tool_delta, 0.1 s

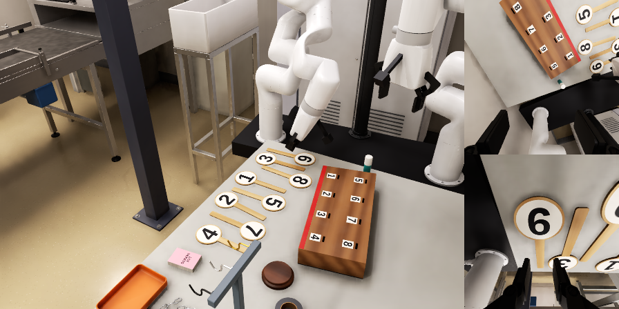R 167 741 1144, -33 93 19, -51 0 -86, 34. L 391 470 892, -2 100 0, -58 -1 81, 89. Camera 1628, -4 56 82, 100 6 0

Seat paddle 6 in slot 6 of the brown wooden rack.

R501498520500500500500 L500500500
